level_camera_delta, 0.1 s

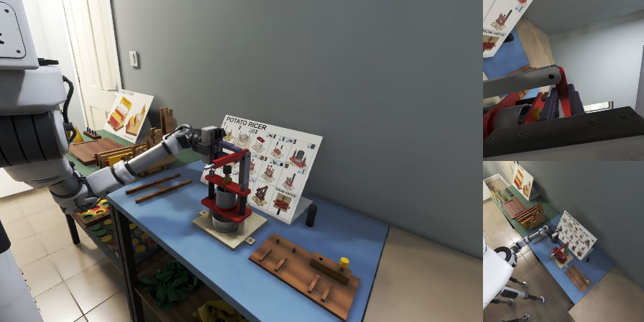R -1 231 602, 78 1 -62, 1 -100 0, 19. Base. Camera 456, 2 38 92, 100 -6 0

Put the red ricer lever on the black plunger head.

R500508500499501500481
